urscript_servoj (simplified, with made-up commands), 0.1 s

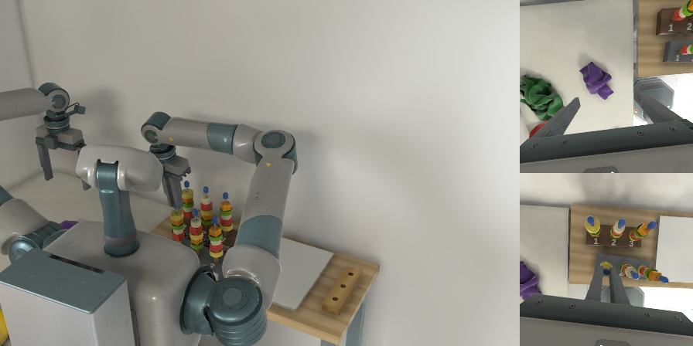R joints 109 -7 -91 86 -82 91 -77, 529 182 185, 18 -3 -98, -16 -99 0, 15. L joints -8 117 16 112 117 -86 27, 446 495 229, 0 0 -100, 0 -100 0, 128. Torso joints 611. Base. Camera -693 -616 1090, 80 35 -49, 40 -91 1
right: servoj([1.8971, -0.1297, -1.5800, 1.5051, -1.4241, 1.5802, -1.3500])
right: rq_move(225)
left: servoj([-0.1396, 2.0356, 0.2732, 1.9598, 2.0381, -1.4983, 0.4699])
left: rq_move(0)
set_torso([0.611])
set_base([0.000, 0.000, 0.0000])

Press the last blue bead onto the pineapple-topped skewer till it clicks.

right: servoj([1.8942, -0.1267, -1.5764, 1.4994, -1.4163, 1.5806, -1.3486])
right: rq_move(203)
set_base([0.000, 0.000, 0.0004])
